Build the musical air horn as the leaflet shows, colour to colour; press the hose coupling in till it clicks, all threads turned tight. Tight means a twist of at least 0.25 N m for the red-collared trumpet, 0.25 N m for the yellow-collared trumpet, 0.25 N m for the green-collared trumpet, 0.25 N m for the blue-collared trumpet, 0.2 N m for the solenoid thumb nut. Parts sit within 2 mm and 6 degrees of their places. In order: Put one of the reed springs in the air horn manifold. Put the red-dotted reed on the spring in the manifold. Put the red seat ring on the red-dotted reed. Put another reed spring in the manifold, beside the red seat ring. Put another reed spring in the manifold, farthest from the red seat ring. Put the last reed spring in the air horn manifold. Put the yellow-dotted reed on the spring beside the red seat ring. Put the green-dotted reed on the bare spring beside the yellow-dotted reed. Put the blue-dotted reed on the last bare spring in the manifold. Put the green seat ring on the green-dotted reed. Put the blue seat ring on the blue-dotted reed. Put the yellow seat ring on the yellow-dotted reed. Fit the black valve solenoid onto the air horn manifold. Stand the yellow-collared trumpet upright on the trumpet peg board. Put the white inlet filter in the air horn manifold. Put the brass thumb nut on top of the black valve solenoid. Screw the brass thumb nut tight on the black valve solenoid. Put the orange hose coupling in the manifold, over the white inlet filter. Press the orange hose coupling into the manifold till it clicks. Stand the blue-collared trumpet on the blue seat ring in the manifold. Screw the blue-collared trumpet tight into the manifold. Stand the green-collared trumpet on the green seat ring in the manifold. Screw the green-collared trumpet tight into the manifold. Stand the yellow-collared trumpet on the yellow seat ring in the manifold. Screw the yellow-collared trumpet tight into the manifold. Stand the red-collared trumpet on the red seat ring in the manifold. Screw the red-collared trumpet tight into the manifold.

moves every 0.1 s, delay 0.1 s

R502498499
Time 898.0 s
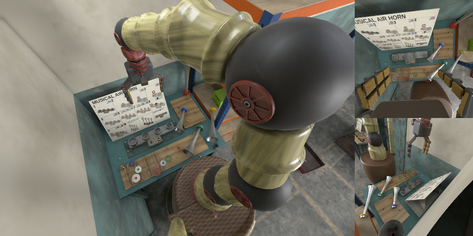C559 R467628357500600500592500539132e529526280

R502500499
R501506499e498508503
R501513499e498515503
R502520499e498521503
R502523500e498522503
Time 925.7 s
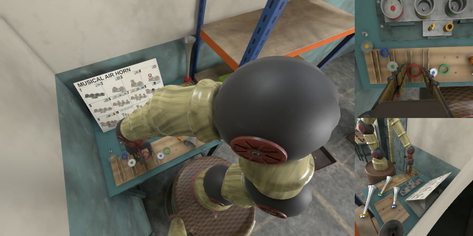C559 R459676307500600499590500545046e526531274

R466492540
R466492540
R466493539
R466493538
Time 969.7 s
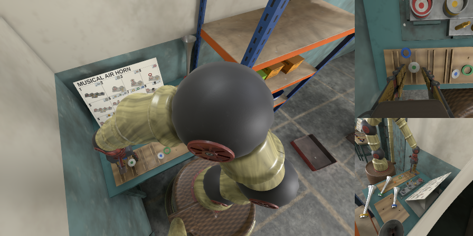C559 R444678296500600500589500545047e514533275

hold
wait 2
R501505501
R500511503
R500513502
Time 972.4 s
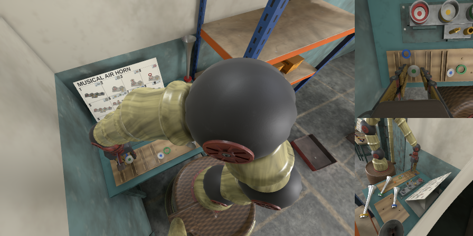C558 R445670299500600500589500545037e519532274

R518486540498500498500
R521493547498500498500
R521497550498500498500
R522499551499500498500
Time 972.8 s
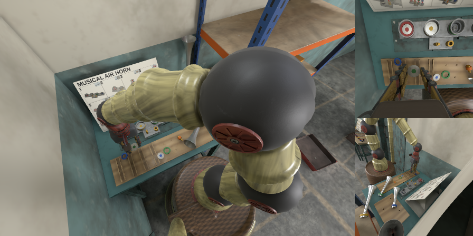C559 R451665314501600496589501545037e521531277

R522499551499500498500
R522499551499500498500
R522499550499500498500
R521501548499500498500
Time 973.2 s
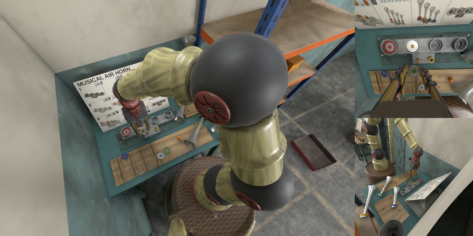C559 R459664335503600492590501545037e519532285

R520503543499500498500
R515504532
R510505520500500499500
R506506512
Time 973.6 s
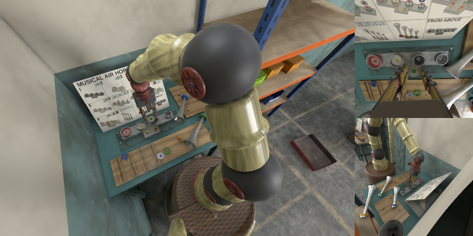C559 R466666352504599489590501544037e516535294

R505508509
R504509506
R503511502
R501512500
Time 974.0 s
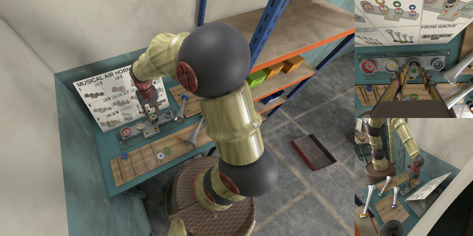C559 R468669357505599489590500544037e515536298

R501510499
R501505500
hold
hold
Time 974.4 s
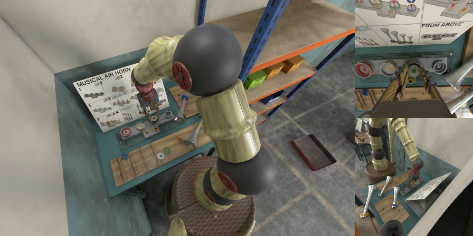C559 R468674357505599489590500544037e513538300

R501498499
hold
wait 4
R502501500
R502502499
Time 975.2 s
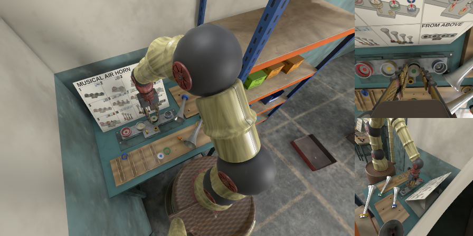C559 R468674357505599490590500544037e513538300

R502502499
hold
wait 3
R500498500
hold
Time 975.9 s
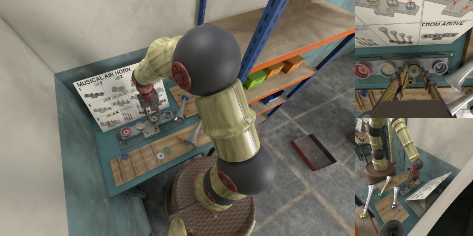C559 R468675357505599490590500544037e513538301

hold
hold
R501499499500500500510
hold
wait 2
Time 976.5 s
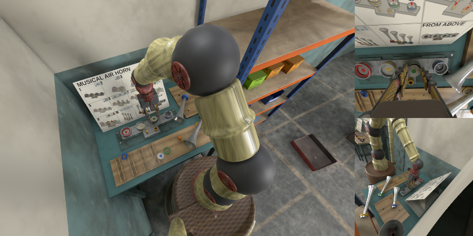C559 R468675357505599490590500544037e513538301

hold
hold
hold
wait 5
R503489496500496501496
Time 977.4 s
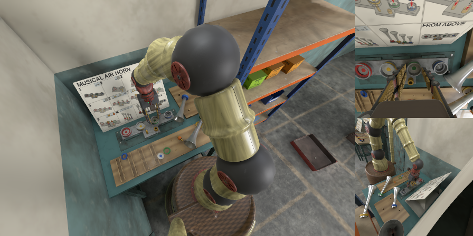C559 R468675357505599489590500544047e513538301

R505481491500492501500
R509481481500482503500
R513489471500472503500
R515495466501466504500
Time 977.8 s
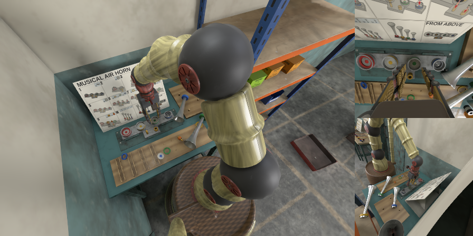C559 R470670353505599490583502556047e517535295

R515498465501465504500
R514500465500466503500
R512501465500466503500
R510502465500466503500
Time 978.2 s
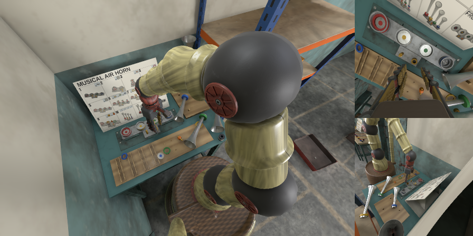C559 R475669339503600494546504589043e524532284

R509503465501466502500
R507503464501466502500
R505504463501466502500
R505504463501466502500
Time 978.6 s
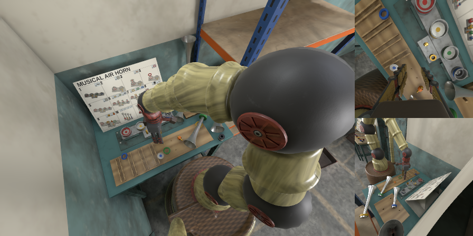C559 R478671325502600497498503600043e531530274

R505505464501466502500
R506506468500470502500
R506508474500476501500
R504511485500485501500
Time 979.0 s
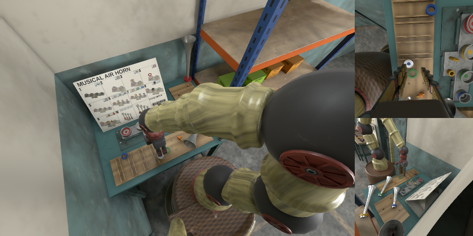C558 R480674310501600500452501588043e538530268

R502513493
R502508498
hold
R501498500500500500500
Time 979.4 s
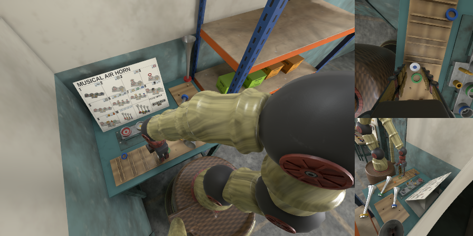C559 R481679306500600500440500580043e537531268

hold
hold
hold
hold
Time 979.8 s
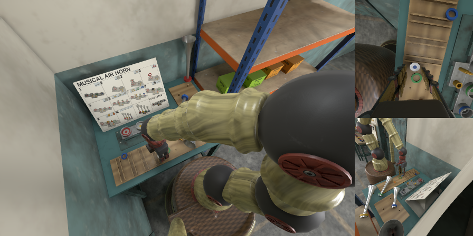C559 R481679306500600500440500580043e537531268

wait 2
R501505501
R501511503
R501513502
R501510501
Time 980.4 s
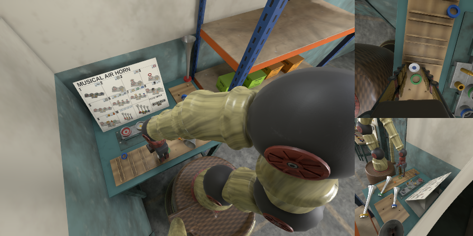C559 R481682307501600500441501580043e535531270

R502505499
hold
hold
hold
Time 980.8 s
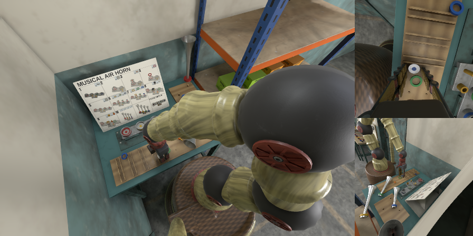C559 R481684307500600500440500580043e533532271

R501499500500500500488
hold
hold
hold
